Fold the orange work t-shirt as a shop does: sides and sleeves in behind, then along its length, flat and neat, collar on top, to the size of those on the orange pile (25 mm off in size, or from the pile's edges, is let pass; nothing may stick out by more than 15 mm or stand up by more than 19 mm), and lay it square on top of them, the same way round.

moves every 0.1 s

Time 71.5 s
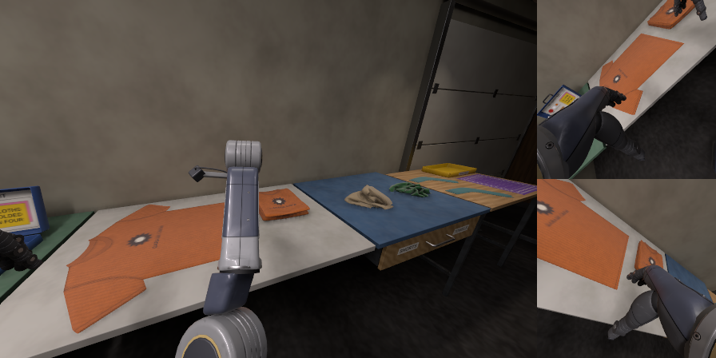C519 R478571365500600500483500599096t515488623i521606624m504606625r487607622l472604602e485573285 L408553289500600500517500401096t515512623i521394624m504394625r487393622l472396602e371558229 E491519

R501499499 L501499499
R501497499 L501497499
R501493499e500493501 L502493499e500494500
R502486499e500487500 L502486499e500487500
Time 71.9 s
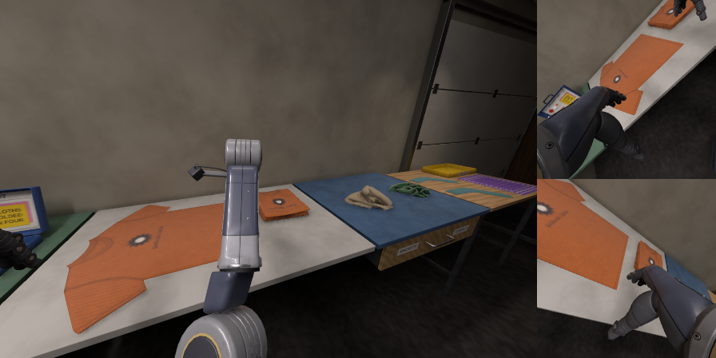C519 R478570365500600500483500599096t515488623i521606624m504606625r487607622l472604602e485573285 L408553289500600500517500401096t515512623i521394624m504394625r487393622l472396602e372559229 E491519

R502480499e500481501 L501480499e500482501
R501475499e501478502 L501475499e500478502
R501476499e501477501 L502475499e500477501
R501477499e500478500 L502477499e500478501
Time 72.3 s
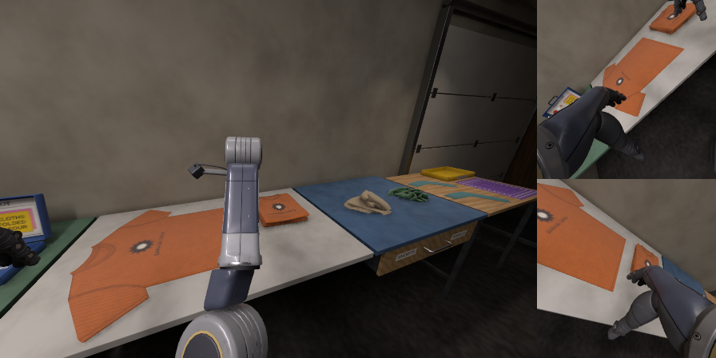C519 R478569365500600500483500599096t515488623i521606624m504606625r487607622l472604602e485573286 L408552289500600500517500401096t515512623i521394624m504394625r487393622l472396602e372558230 E491519

R501479499e500479500 L501479499e500480500
R501479499e500480501 L501479499e500481500
R502481499e500482501 L502481499e500482501
R502480499e500481501 L502480499e500482501
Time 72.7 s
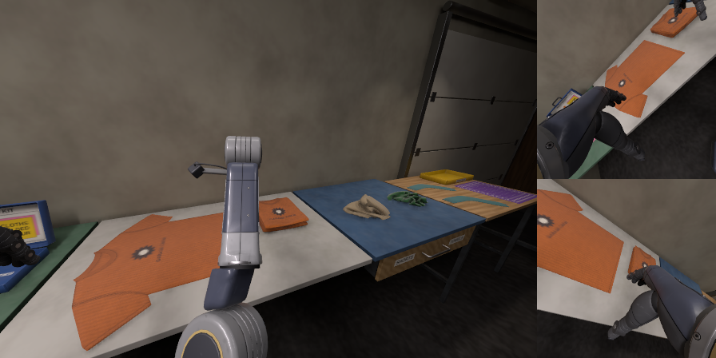C519 R478569365500600500483500599096t515488623i521606624m504606625r487607622l472604602e485572286 L408551290500600500517500401096t515512623i521394624m504394625r487393622l472396602e372558230 E491519

R502483499e500483500 L501483499e500484500
R501484499e500484500 L501484499e499485500
R501480499e500481500 L501480499e500481501
R501479499e500480500 L502479499e500481501
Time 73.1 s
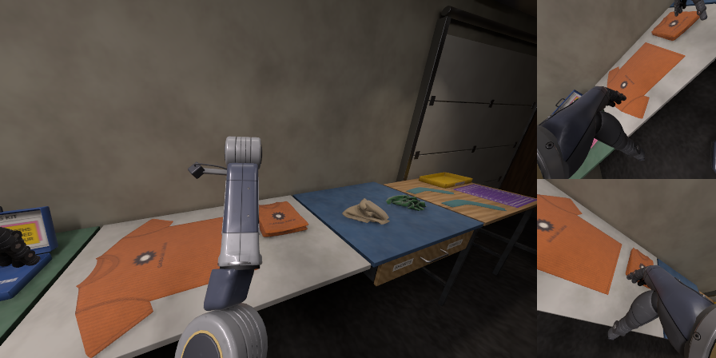C519 R478569365500600500483500599096t515488623i521606624m504606625r487607622l472604602e485571285 L408551290500600500517500401096t515512623i521394624m504394625r487393622l472396602e372557230 E491519

R502483499e500483500 L502482498e500483500
R502483499e500483500 L502482499e500483500
R501482499e500483501 L501482499e500484500
R501485499e500486501 L501486499e499487500
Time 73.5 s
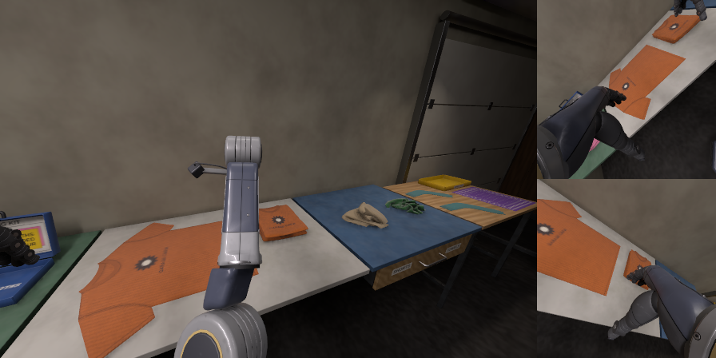C519 R478569365500600500483500599096t515488623i521606624m504606625r487607622l472604602e485572285 L408551289500600500517500401096t515512623i521394624m504394625r487393622l472396602e372557230 E491519

R502492499e500491499 L502492499e499491500
hold
hold
R501499499
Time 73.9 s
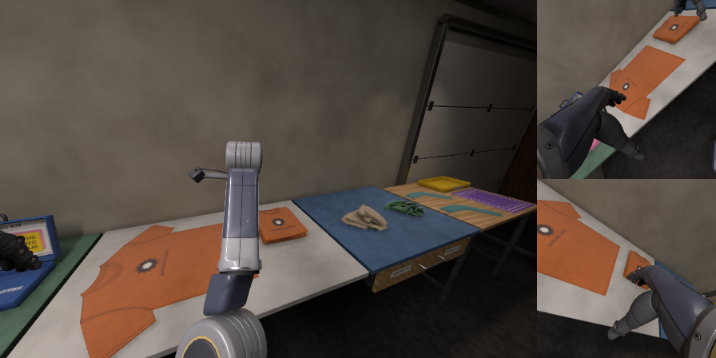C519 R478571365500600500483500599096t515488623i521606624m504606625r487607622l472604602e485573285 L408554290500600500517500401096t515512623i521394624m504394625r487393622l472396602e372558230 E491519

hold
hold
R502498499
R503496501501501501500
R505494505503501503500e504503506 L501499499
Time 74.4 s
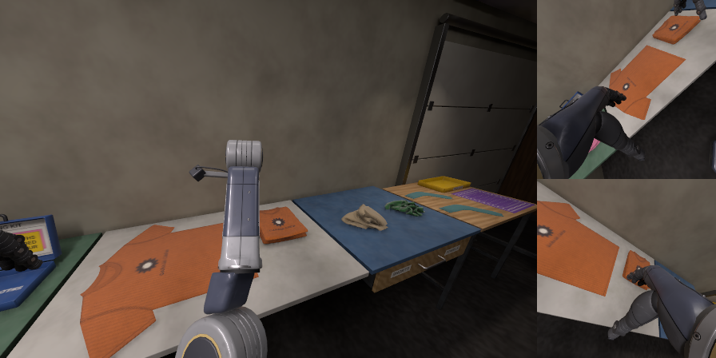C519 R478570365500600500484500599096t515488623i521606624m504606625r487607622l472604602e485573285 L408553289500600500517500401096t515512623i521394624m504394625r487393622l472396602e372558230 E491519

R508491508504502504500e507505510
R512488512505503505500e509505512
R515484515507504507500e511504515
R517481516509504508500e514505519
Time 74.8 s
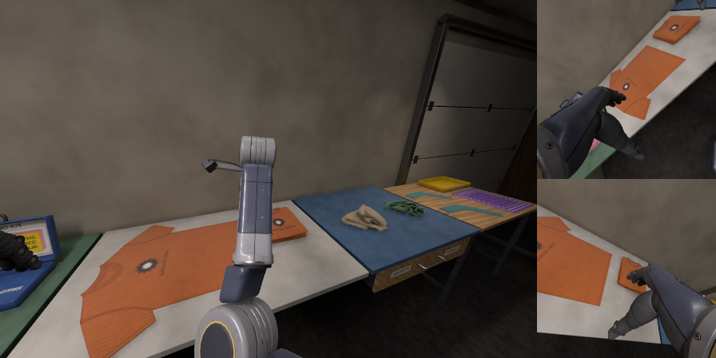C519 R483565372491599510489489599096t515488623i521606624m504606625r487607622l472604602e489575290 L408554290500600500517500401096t515512623i521394624m504394625r487393622l472396602e371559229 E491519

R519477517510504509500e517508520
R521473518512504510500e521508523
R522470517513503510500e524508524
R522468515514502510500e528509525
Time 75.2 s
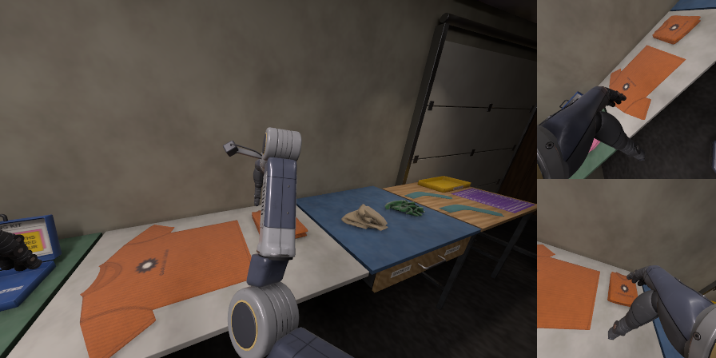C519 R491552381478593529497470595096t515488623i521606624m504606625r487607622l472604602e497577300 L408553289500600500517500401096t515512623i521394624m504394625r487393622l472396602e371558229 E491519

R522467512515501510500e532511525
R521467509515500510500e535511524
R518469505514498509500e539511523
R515471500514496508500e543510522
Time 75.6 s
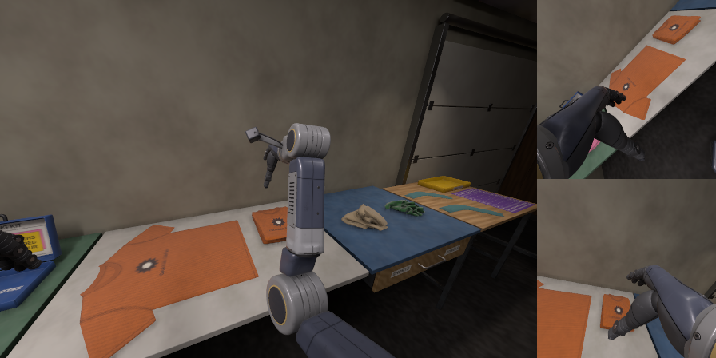C519 R498538385466581548502450586096t515488623i521606624m504606625r487607622l472604602e512582311 L408553289500600500517500401096t515512623i521394624m504394625r487393622l472396602e371558229 E491519

R511475496513494507500e546511519
R507482492511492506500e550512516
R504490488509490504500e552513512
R502500485506489502500e554512508
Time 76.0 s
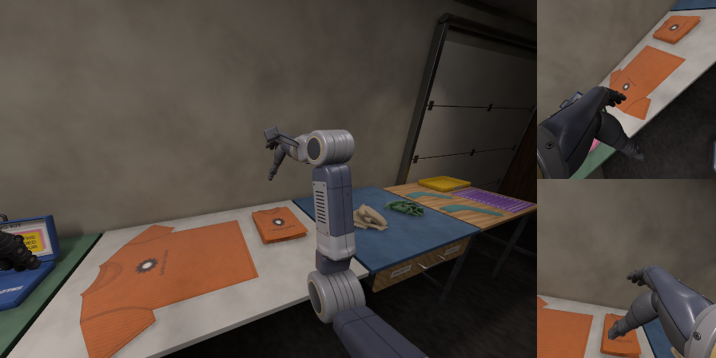C519 R500531382455570555495437577096t515488623i521606624m504606625r487607622l472604602e534587318 L408553289500600500517500401096t515512623i521394624m504394625r487393622l472396602e371558229 E491519

R501510485503489499500e558509504
R503522487500491495500e560506500
R507533491497493492500e560505495
R513542497495496490500e559502490
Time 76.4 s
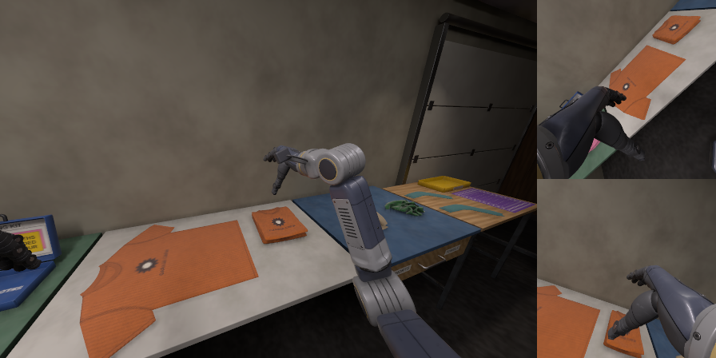C519 R501543378455575548481439577096t515488623i521606624m504606625r487607622l472604602e559590318 L408553289500600500517500401096t515512623i521394624m504394625r487393622l472396602e371558229 E491519

R521548502493500487500e554499487
R527553504492502486500e550496484
R532556505491503486500e547496481
R536557503490504487500e545495478
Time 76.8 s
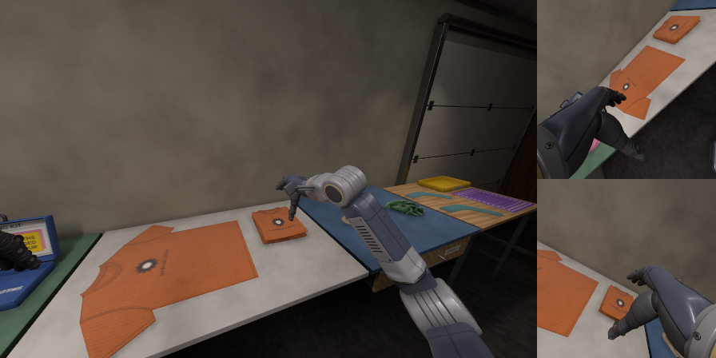C519 R512564379471587541473452583096t515488623i521606624m504606625r487607622l472604602e582589311 L408553289500600500517500401096t515512623i521394624m504394625r487393622l472396602e371558229 E491519

R539557500489505488500e540495477
R541557497488505489500e535496476
R540555494488505491500e531496476
R539551491488505493500e528495476
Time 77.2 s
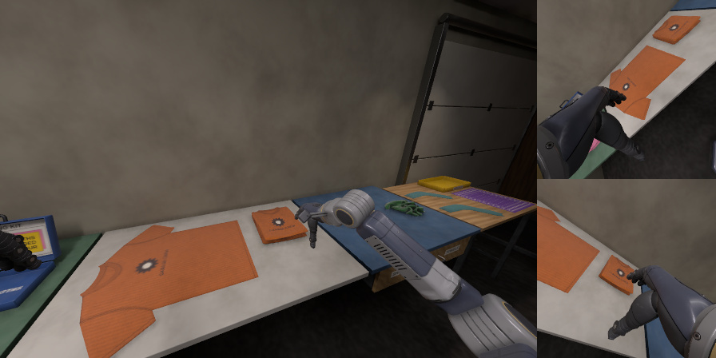C519 R531593377490596524474474593096t515488623i521606624m504606625r487607622l472604602e598588300 L407553289500600500517500401096t515512623i521394624m504394625r487393622l472396602e371558229 E491519

R537547488488505494500e523496478
R535543487489505495500e520496479
R531538486490504496500e517495481
R527532486491504497500e513496484
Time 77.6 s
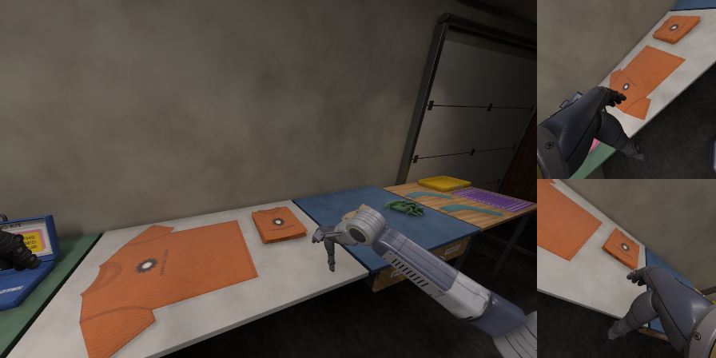C519 R546611372498600509479491597096t515488623i521606624m504606625r487607622l472604602e607586291 L407553290500600500517500401096t515512623i521394624m504394625r487393622l472396602e371558229 E491519

R522526486492504498500e510498486
R517520488494503499500e508497489
R512514491496502499500e505498493
R507508494497501499500e502500497
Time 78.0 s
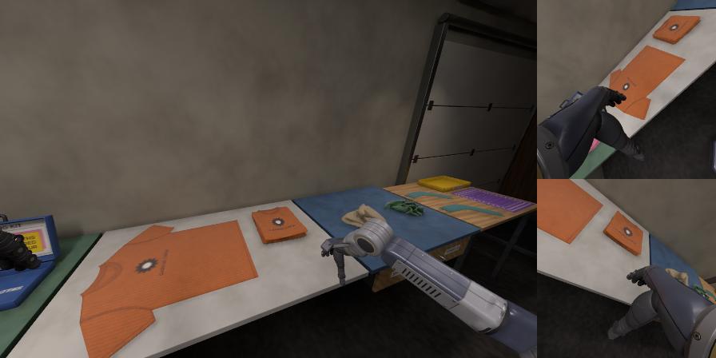C519 R553619367500600501483499599096t515488623i521606624m504606625r487607622l472604602e611585285 L407553290500600500517500401096t515512623i521394624m504394625r487393622l472396602e371558230 E491519

R503504497e501499499
hold
hold
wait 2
R501498499
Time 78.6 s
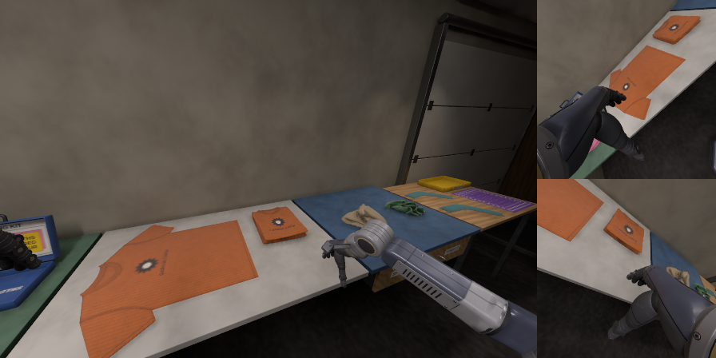C519 R554620367500600500483500599096t515488623i521606624m504606625r487607622l472604602e612585285 L407553290500600500517500401096t515512623i521394624m504394625r487393622l472396602e371558230 E491519

R501498498
hold
hold
hold
L500500500
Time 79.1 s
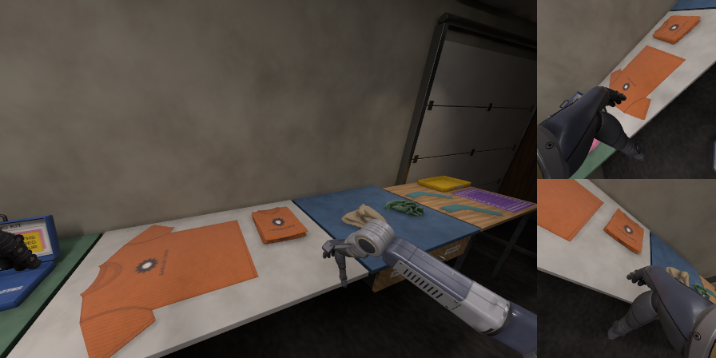C519 R554620366500600500483500599096t515488623i521606624m504606625r487607622l472604602e612585285 L407553290500600500517500401096t515512623i521394624m504394625r487393622l472396602e371558230 E491519

L498503506501499499500
L495509516501498497500e499507503
L492516527501498496500e499510505
L489523536501497495500e499514509
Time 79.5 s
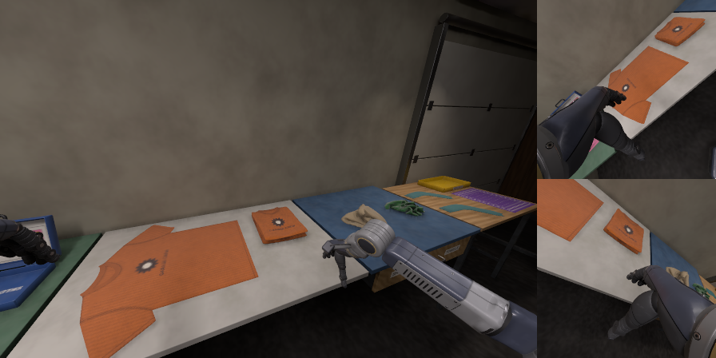C519 R554620367500600500483500599096t515488623i521606624m504606625r487607622l472604602e612585285 L405558299505600501519500402096t515512623i521394624m504394625r487393622l472396602e370561231 E491519

L487531543501496495500e499518511
L487540547502496496500e500521512
R500499499 L487549549502497498500e500523512
L489556548501498500500e502523514
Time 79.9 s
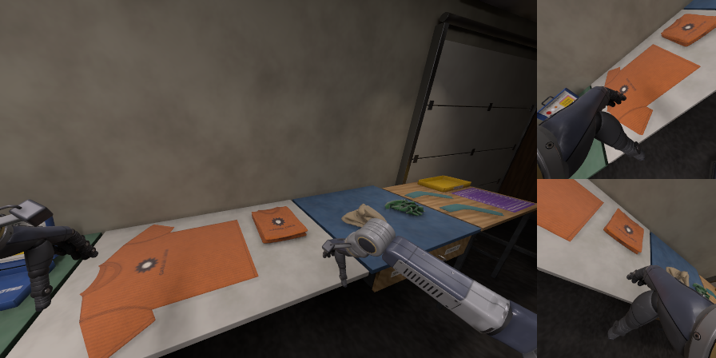C519 R554619366500600500483500599096t515488623i521606624m504606625r487607622l472604602e612584285 L399577320510599502524500403096t515512623i521394624m504394625r487393622l472396602e370569236 E491519

L493562544500499502500e502524513
L497565538500501504500e504523514
L501563532500502505500e504521512
L505558525500504505500e504519510
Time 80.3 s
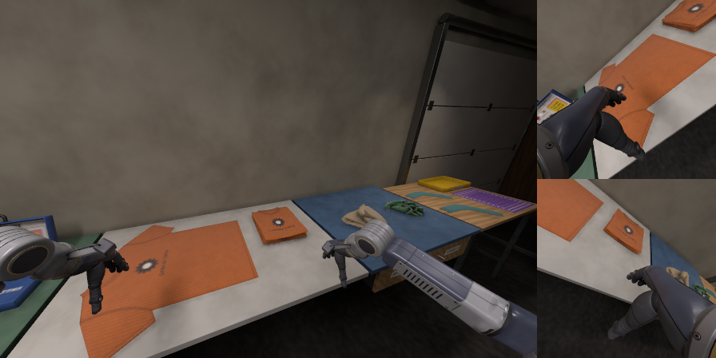C519 R554620366500600500483500599096t515488623i521606624m504606625r487607622l472604602e612585284 L398602334506600500523499403096t515512623i521394624m504394625r487393622l472396602e372579241 E491519

L507550517500504504500e504516509
L507539511500504504500e503512506
L506525506501503503500e503509505
L503512502e502505503
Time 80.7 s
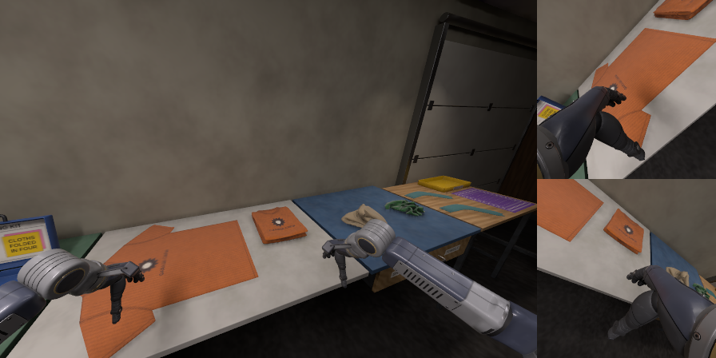C519 R554620366500600500483500599096t515488623i521606624m504606625r487607622l472604602e612585284 L401620340500600500517500401096t515512623i521394624m504394625r487393622l472396602e373585244 E491519

L501504500
L500500499500500500500
hold
hold
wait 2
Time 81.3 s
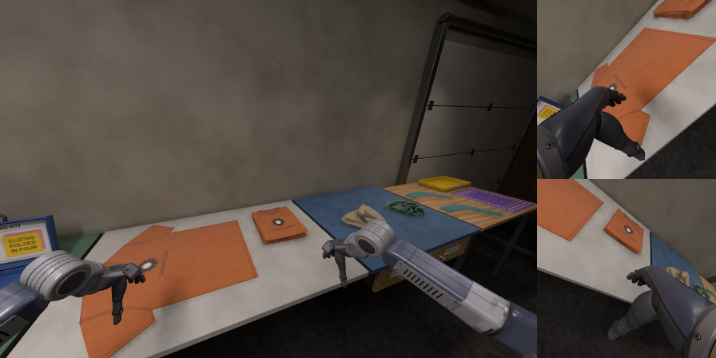C519 R554620366500600500483500599096t515488623i521606624m504606625r487607622l472604602e612585284 L401620341500600500517500401096t515512623i521394624m504394625r487393622l472396602e373585244 E491519

L500498498
hold
hold
hold
E503507
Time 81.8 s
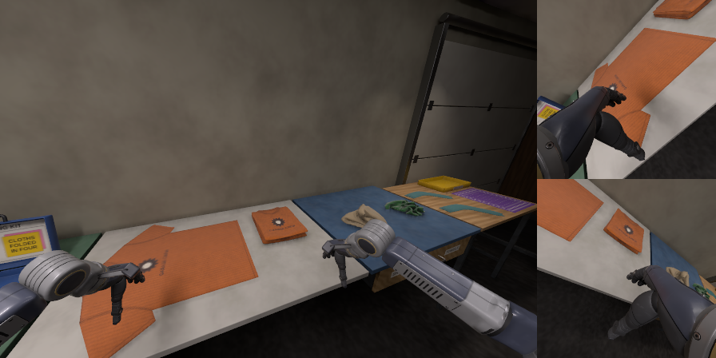C519 R554620366500600500483500599096t515488623i521606624m504606625r487607622l472604602e612585284 L401620340500600500517500401096t515512623i521394624m504394625r487393622l472396602e373585244 E491519

E512529
E524558
E533579
E533580
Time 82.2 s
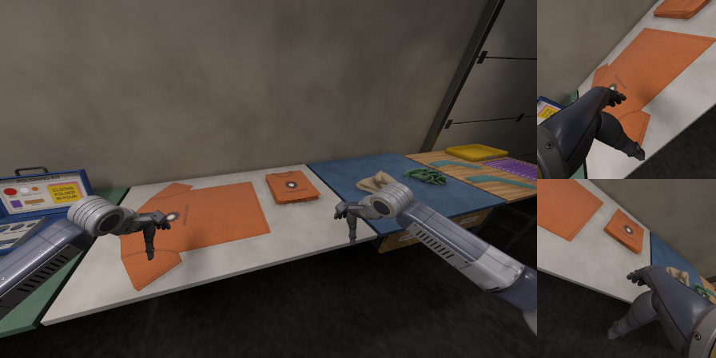C533 R568614361500600500493500600096t515488623i521606624m504606625r487607622l472604602e617579274 L413614351500600500507500400096t515512623i521394624m504394625r487393622l472396602e376579258 E496533

E524558
hold
hold
hold
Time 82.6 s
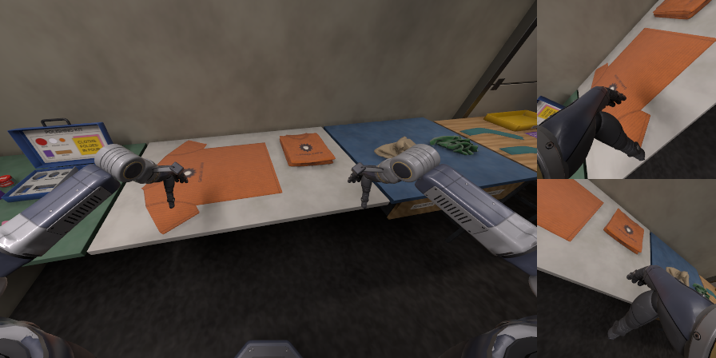C542 R576611358500600500499500600096t515488623i521606624m504606625r487607622l472604602e620576268 L421611358500600500501500400096t515512623i521394624m504394625r487393622l472396602e378576267 E500542

hold
hold
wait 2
B504502502
B512507505
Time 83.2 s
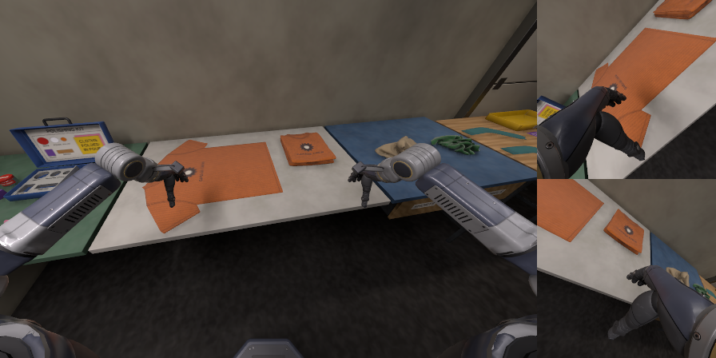C542 R576611359500600500500500600096t515488623i521606624m504606625r487607622l472604602e620576268 L421610358500600500500500400096t515512623i521394624m504394625r487393622l472396602e378576268 E500542

B521513509
B530518513
B538522516
B545526519
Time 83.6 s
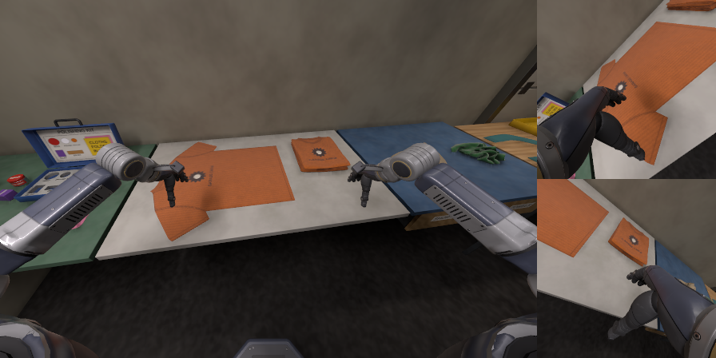C542 R576611359500600500500500600096t515488623i521606624m504606625r487607622l472604602e621576265 L421611358500600500500500400096t515512623i521394624m504394625r487393622l472396602e379576266 E500542

B549529521
B552531522
B553532522
B553532522
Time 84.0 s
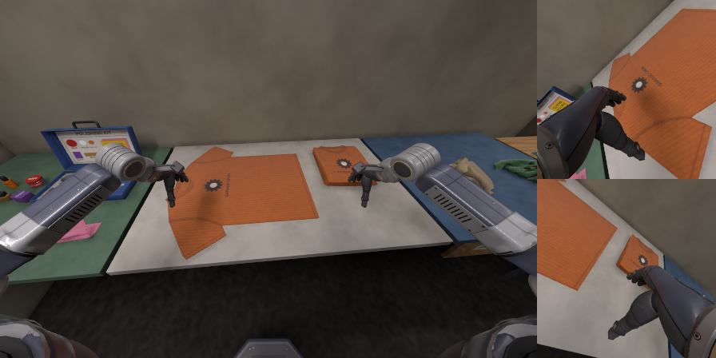C542 R576611358500600500500500600096t515488623i521606624m504606625r487607622l472604602e622576264 L421611358500600500500500400096t515512623i521394624m504394625r487393622l472396602e380576265 E500542

B551531522
B546528520
B540524518
B534519515
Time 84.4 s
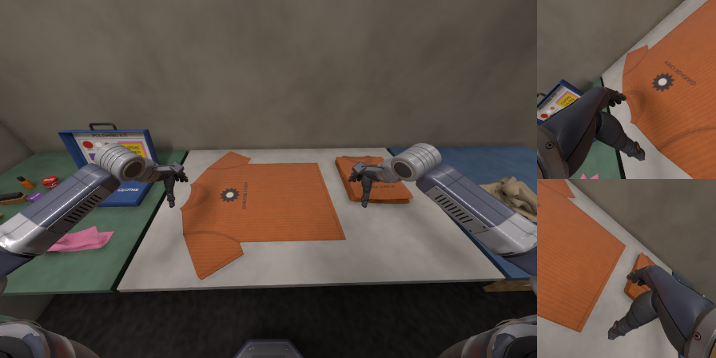C542 R576611358500600500500500600096t515488623i521606624m504606625r487607622l472604602e622575264 L421611357500600500500500400096t515512623i521394624m504394625r487393622l472396602e380576265 E500542

B526515511
B516510507
B507504503
hold
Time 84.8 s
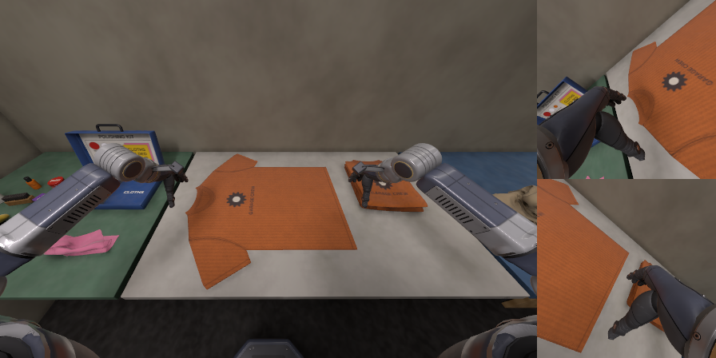C542 R576611357501600500500500600096t515488623i521606624m504606625r487607622l472604602e621575266 L421611357501600500500500400096t515512623i521394624m504394625r487393622l472396602e378576266 E500542

hold
hold
hold
hold
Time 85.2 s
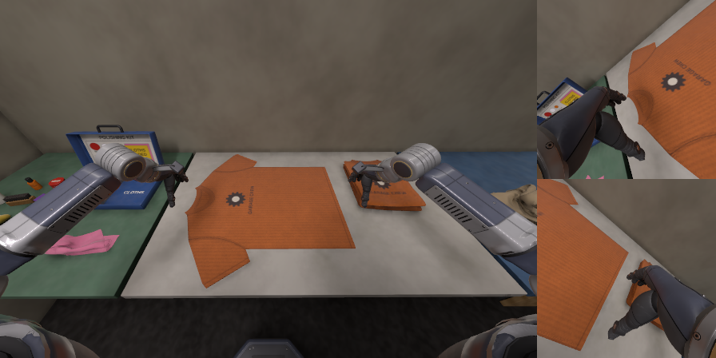C542 R576611358500600500500500600096t515488623i521606624m504606625r487607622l472604602e620576268 L421611358500600500500500400096t515512623i521394624m504394625r487393622l472396602e378576267 E500542

hold
hold
hold
hold
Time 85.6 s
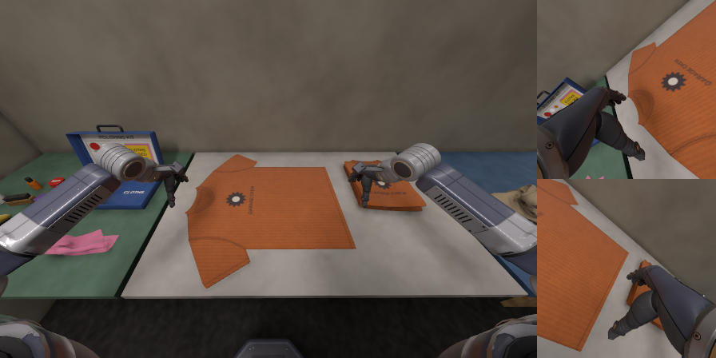C542 R576611358500600500500500600096t515488623i521606624m504606625r487607622l472604602e620576268 L421611358500600500500500400096t515512623i521394624m504394625r487393622l472396602e378576267 E500542

R500504499r500499500l500499500 L500504499t500499500r500501500l500501500
R499508499t500506502i500497501m500498500r500497500l500498501 L500508499t500493502i500503501m500502500r500503500l500502501
R499511499t500502501i500498501m500497500 L500511499t500498501i500502501m500503500
R499513499t500510503i500495502r500497500l500498501 L500513499t500498501i500503501m500504500r500504500l500501501
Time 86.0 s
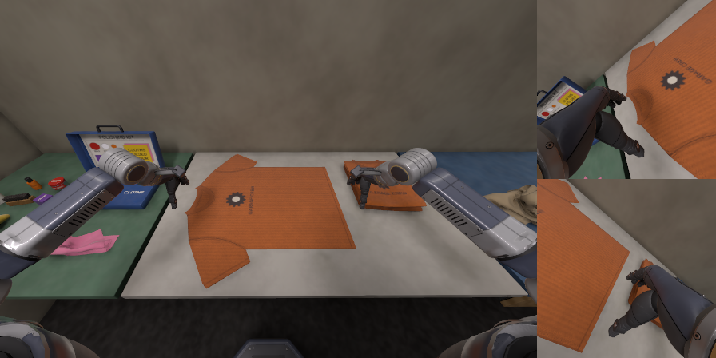C542 R576615358500600500500500600096t515491624i521604625m504604625r488604622l472603603e620578267 L421615358500600500500500400096t515509624i521396625m504396625r488396622l472397603e378578267 E500542

R500515499t500501500i500498500m500497500r500498500l500500501 L500516499t500496501i500502501m500500501l500502501
R500517499501500500500t500509502i500496501r500496500l500497502 L500517499501500500500t500487502i500505501m500501500r500504500l500503502
R499519499t500521502i500490502m500494500 L500519499t500498500i500503500m500504500l500501501
R499521499t500501500i500495500r500495500e498509497 L500521498t500499499i500503499m500504499r500505500e502509497
